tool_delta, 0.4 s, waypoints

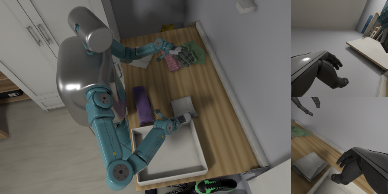R 97 968 469, 5 94 34, 94 -16 30, 34, tips 15 22 124, 21 72 125, 4 72 125. L 155 844 751, 68 45 -58, -24 88 41, 40, tips 15 -19 124, 21 -74 125, 4 -75 125. Base. Camera 1915, -9 84 54, 99 11 0

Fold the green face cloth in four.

R500500500500500500501t500500500i500500500m500500500 L411477476527476475499t500501500i500501500m500500500 B500500500
